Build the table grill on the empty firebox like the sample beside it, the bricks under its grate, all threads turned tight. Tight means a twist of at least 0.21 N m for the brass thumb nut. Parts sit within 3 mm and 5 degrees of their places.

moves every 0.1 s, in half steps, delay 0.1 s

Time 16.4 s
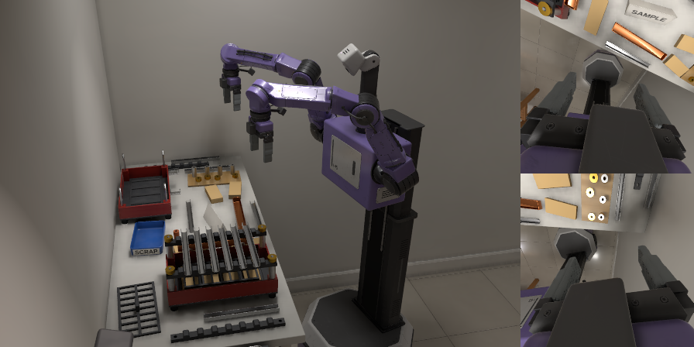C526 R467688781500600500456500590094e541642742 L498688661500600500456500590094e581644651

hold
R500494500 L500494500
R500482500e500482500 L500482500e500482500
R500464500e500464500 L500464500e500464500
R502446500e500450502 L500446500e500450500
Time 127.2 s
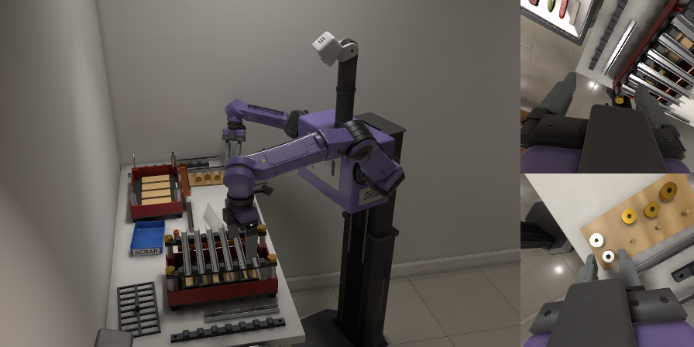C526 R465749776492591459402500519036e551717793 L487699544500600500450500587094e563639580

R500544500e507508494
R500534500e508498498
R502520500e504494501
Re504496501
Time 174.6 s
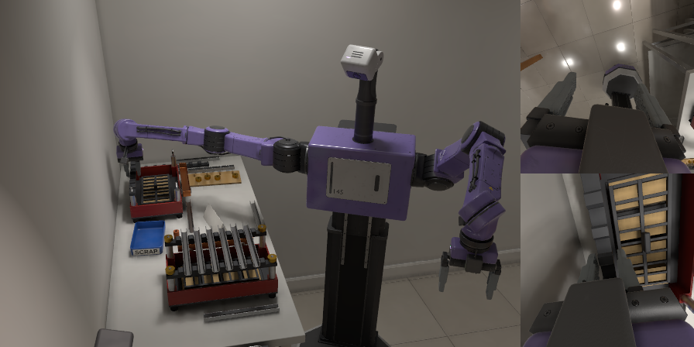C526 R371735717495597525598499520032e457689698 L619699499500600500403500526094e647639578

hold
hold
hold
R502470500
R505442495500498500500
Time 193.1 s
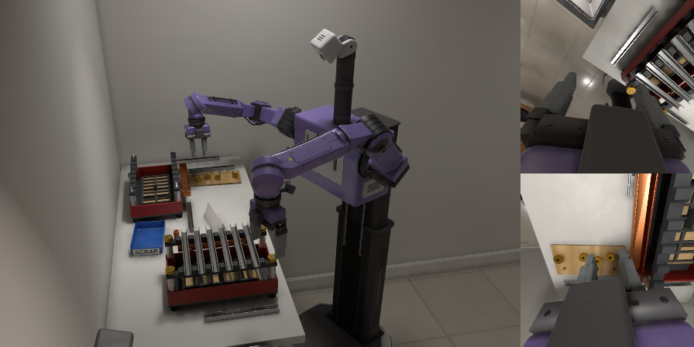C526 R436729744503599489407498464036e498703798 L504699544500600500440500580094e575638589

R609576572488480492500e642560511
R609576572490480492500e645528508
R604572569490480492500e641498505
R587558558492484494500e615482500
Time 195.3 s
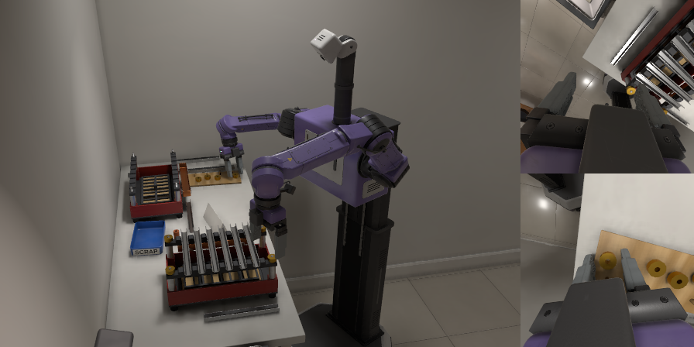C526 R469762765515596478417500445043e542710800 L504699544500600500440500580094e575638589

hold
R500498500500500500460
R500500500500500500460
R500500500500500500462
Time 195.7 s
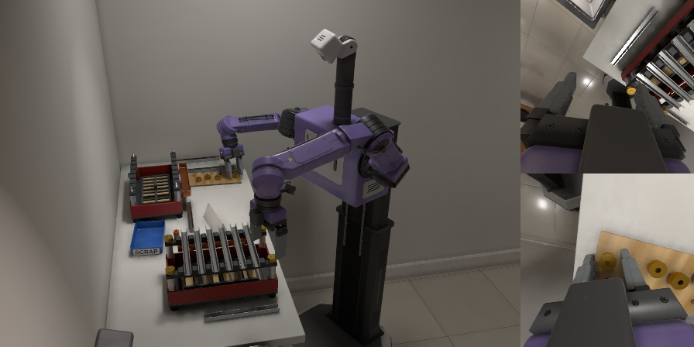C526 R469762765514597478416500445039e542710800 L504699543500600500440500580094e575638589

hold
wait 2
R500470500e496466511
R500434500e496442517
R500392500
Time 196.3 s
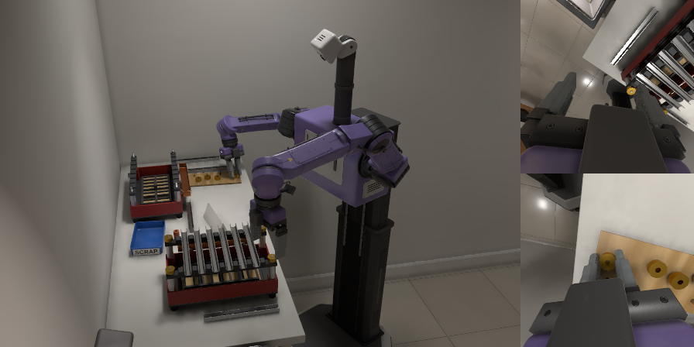C526 R469761765514597478416500445027e542709801 L504699543500600500440500580094e575638589

R497368495500502500500
R481360480500508500500e462428515
R460368460500516498500e433436513
R430400434500526498500
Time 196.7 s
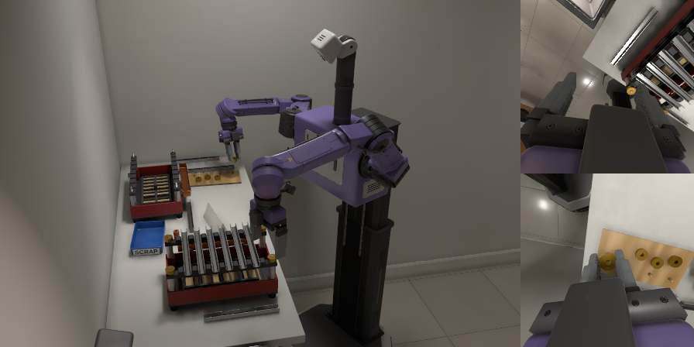C526 R468739764513597478415499447027e539695804 L504699543500600500440500580094e575638589

R406434413500536498500
R392466397498542500500
R387484392498546502500
R387492392498548502500
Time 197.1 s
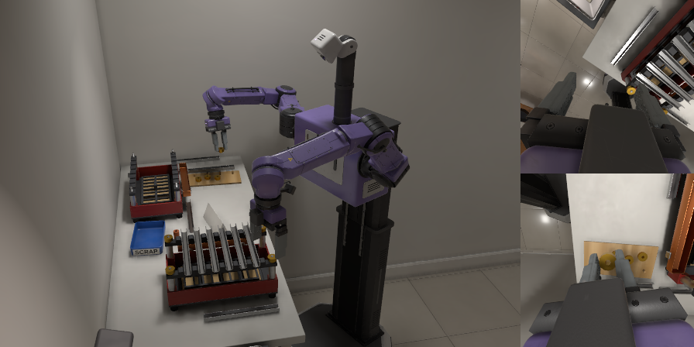C526 R453725751510597476407501465027e519686805 L504699544500600500440500580094e575638589

R385492393498548502500
R385492393498548502500
R385494393500548502500
R385494393500548502500
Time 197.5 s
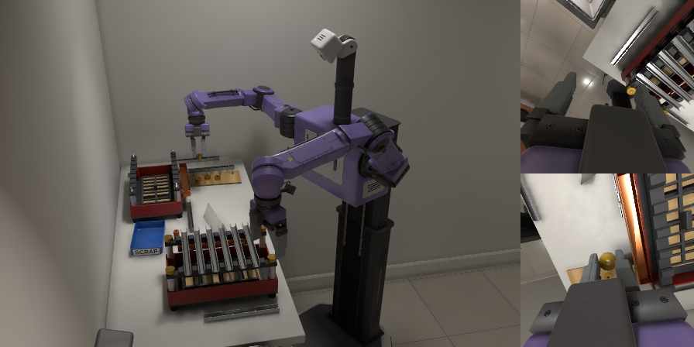C526 R433724731503597474400501493027e495685798 L504699543500600500440500580094e575638589

R385494393500548502500
R385494393498546502500
R385492393499548504500
R384492395501548504500e414506382
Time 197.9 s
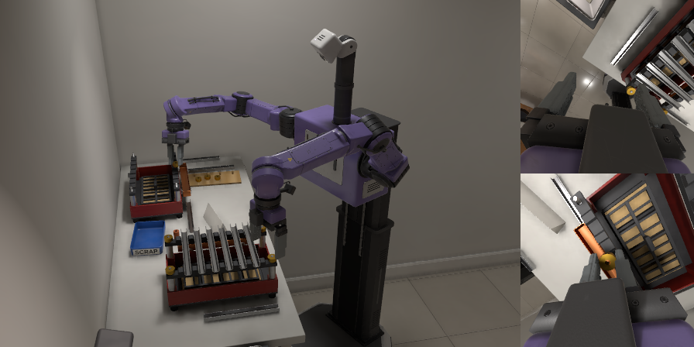C526 R412723712496597475402501522027e475686782 L504699543500600500440500580094e575638589

R384492395501548504500e423504368
R386494397500546502500
R391494400499544504500
R411492418501538504500
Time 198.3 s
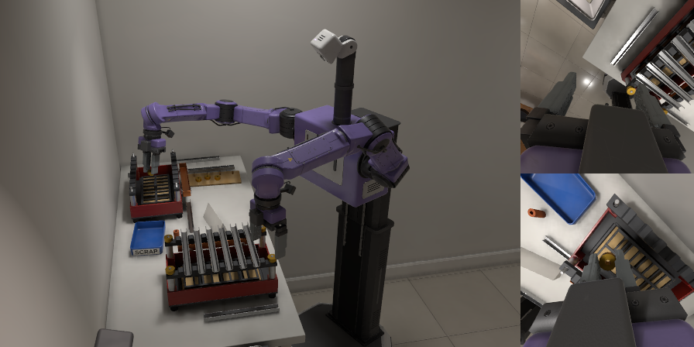C526 R391722693489597478413501549027e460687759 L504699543500600500440500580094e575638589

R435494439501528504500
R462494468501518504500
R483496488
hold
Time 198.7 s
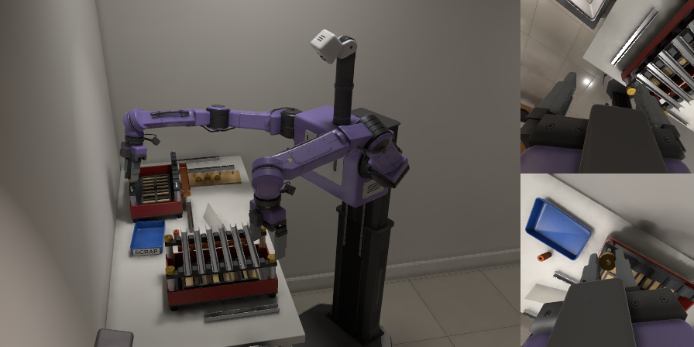C526 R378722681484597480424501565027e455684738 L504699543500600500440500580094e575638589

hold
hold
hold
R500510498
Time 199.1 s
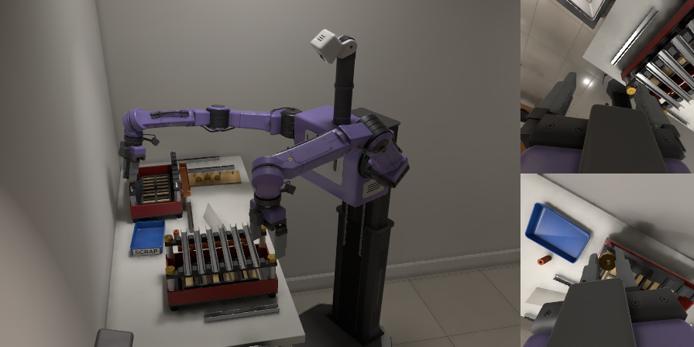C526 R377721681483597481425500566027e455683738 L504699544500600500440500580094e575638589

R502522500
R502528500
R500524500
R500528500e498518502
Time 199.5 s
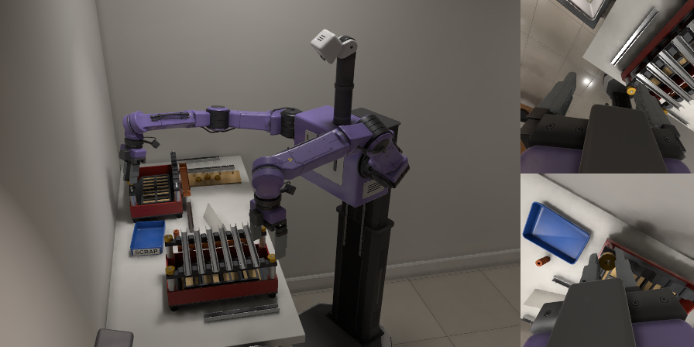C526 R378724680483597481425499566027e455685739 L504699543500600500440500580094e575638589

R500532500
R502526500
hold
hold
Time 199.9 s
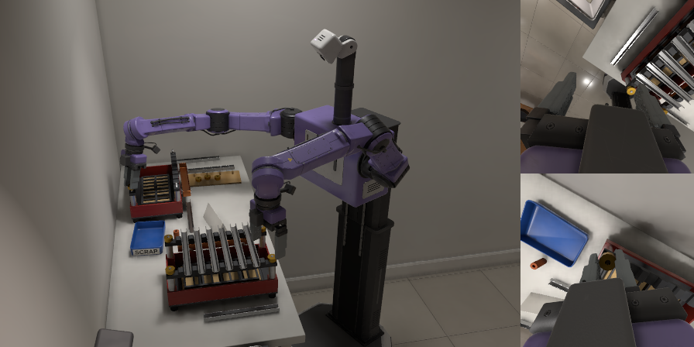C526 R377730680483597481425500566027e455687739 L504699543500600500440500580094e575638589

hold
hold
R500500500500500498510
R500500500500500498508
hold
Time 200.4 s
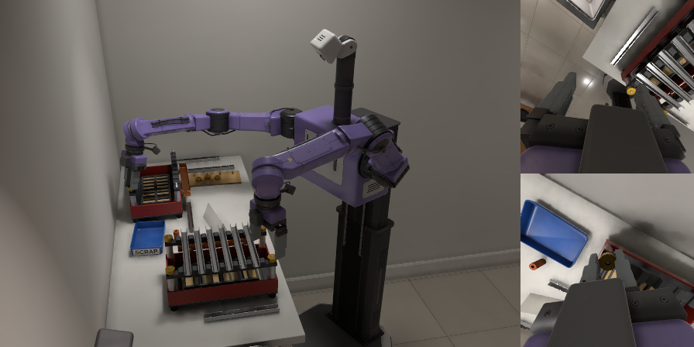C526 R377730680483597481425500566036e455688739 L504699543500600500440500580094e575638589

hold
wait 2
R502472502
R508442506
R525420529500504502500
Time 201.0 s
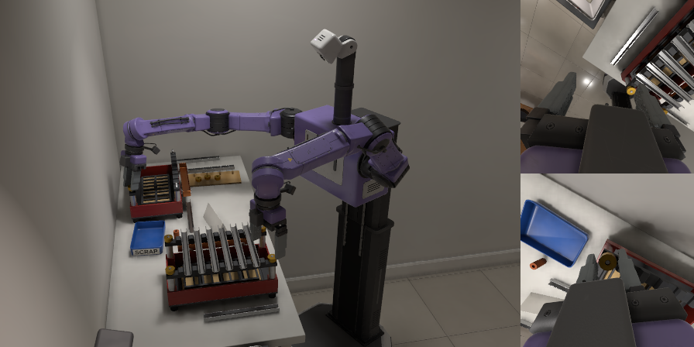C526 R377729680484597481425500566035e455687739 L504699543500600500440500580094e575638589

R550422556500508500503
R573454584500514500500e529500625
R586492599500516498500
R592522608500518498500
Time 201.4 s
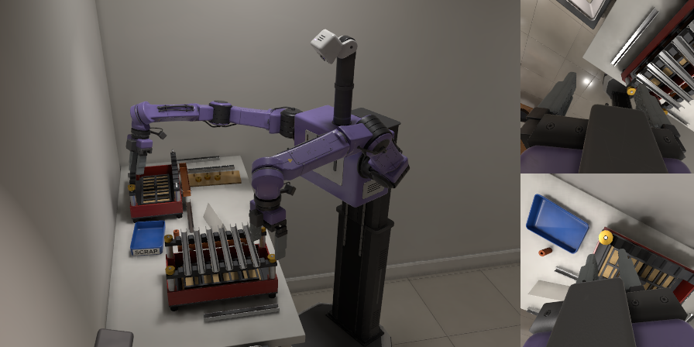C526 R385716688482596481427500569035e457683751 L504699543500600500440500580094e575638589

R592532608500518498500
R594534608500518498500
R596534605500516498500
R596534607502516498500
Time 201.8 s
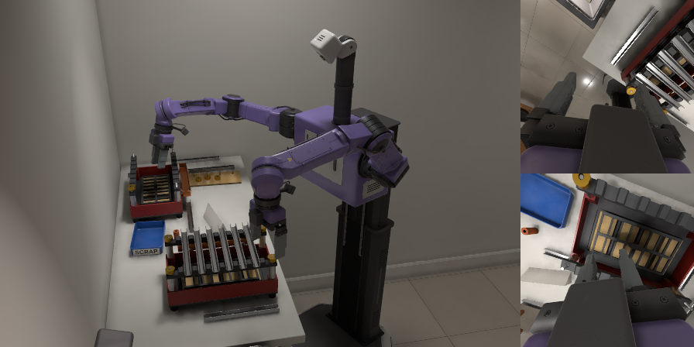C526 R401721708479596483436500577038e470686777 L504699543500600500440500580094e574638589

R596534607502518498500
R594534608502518498500e620502583
R596534605500518498503e630500575
R596534607500516498500e635496561
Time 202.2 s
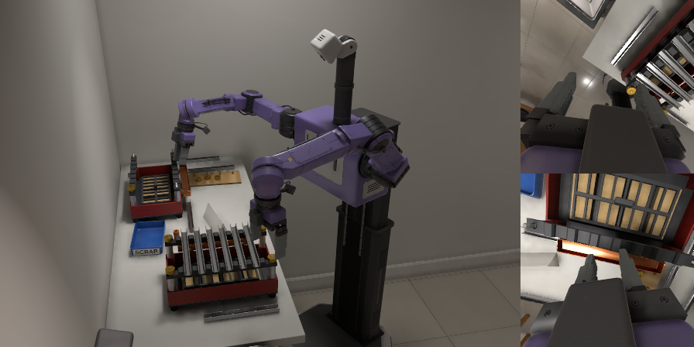C526 R418727727477596486444499583038e489687794 L504699544500600500440500580094e575638589

R596534607500518498500
R594536608502518498500
R591544602502518498500
R578566589502514498500
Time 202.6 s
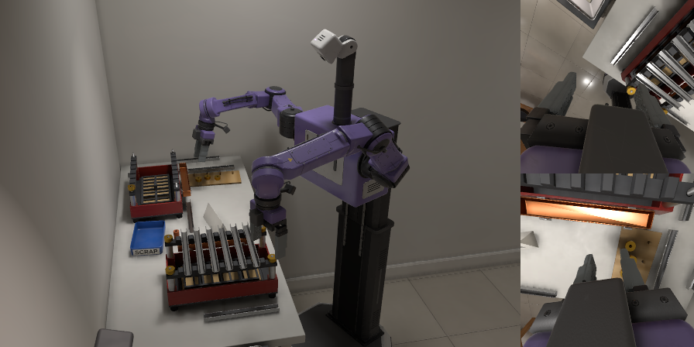C526 R435733746476596488454500589041e515687804 L504699543500600500440500580094e575638589

R563588570500510498500
R539590544500506498500
R519574522e532522497
R506544507
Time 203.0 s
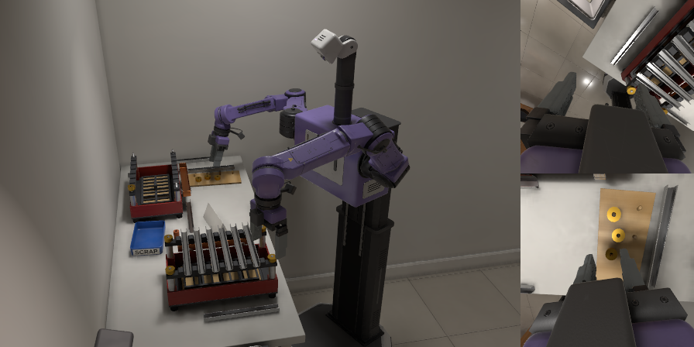C526 R448747760476596489460500592041e535691805 L504699543500600500440500580094e575638589

hold
hold
hold
R500524502
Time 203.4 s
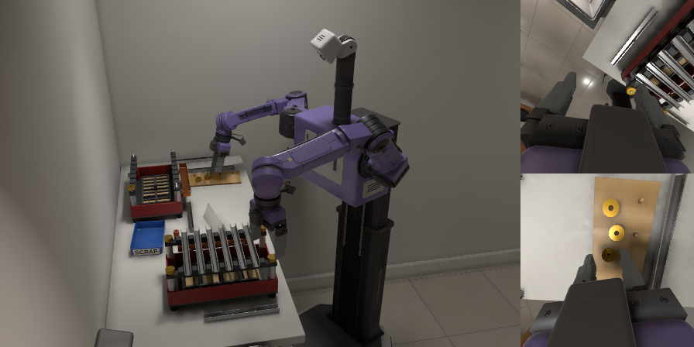C526 R448752761476597490461500592041e536693805 L504699543500600500440500580094e575638589

R500548502
R500558502
R500546500
R500526500
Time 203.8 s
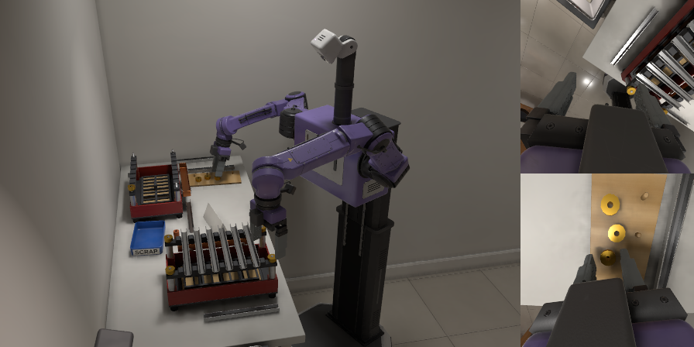C526 R448759761476597490461500592041e535694805 L504699543500600500440500580094e575638589

hold
hold
hold
R500500500500500500460
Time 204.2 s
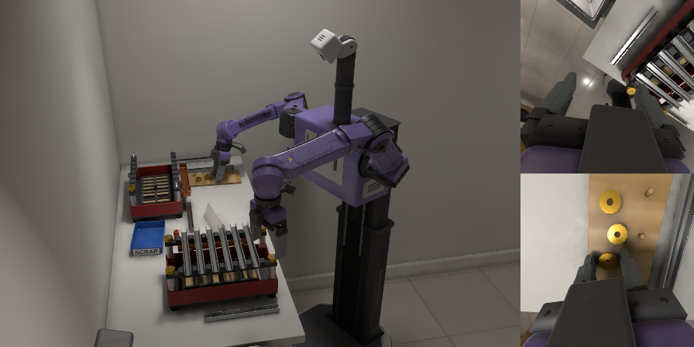C526 R448762761476597490461500592041e535694805 L504699543500600500440500580094e575638589

hold
hold
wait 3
R500470500
R500438500e508492500
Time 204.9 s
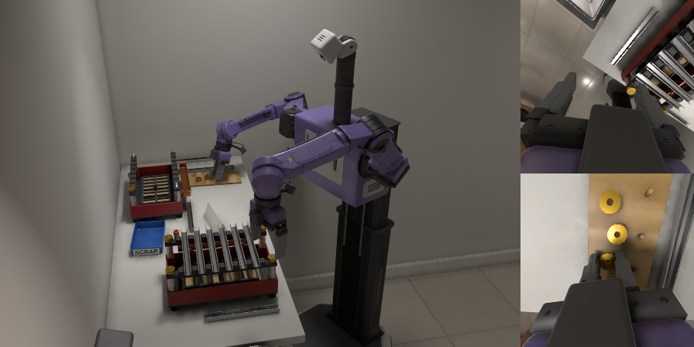C526 R448762761476597490461500592027e535694805 L504699543500600500440500580094e575638589

R500398500e508482500
R500374500e504476501
R489358498
R475360498
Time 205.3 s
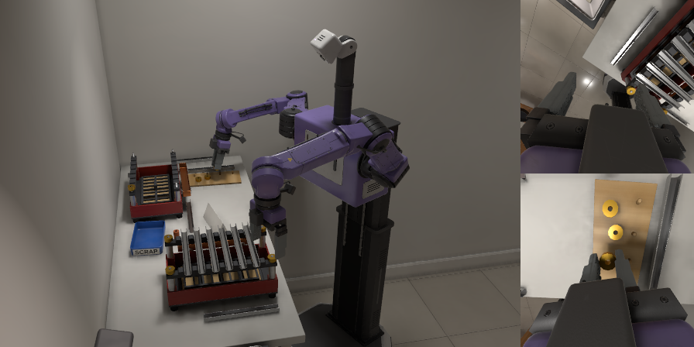C526 R448747761476597490461500592027e536691805 L504699543500600500440500580094e575638589

R439380495
R406408493500502500500
R375444490
R358472487500504500500
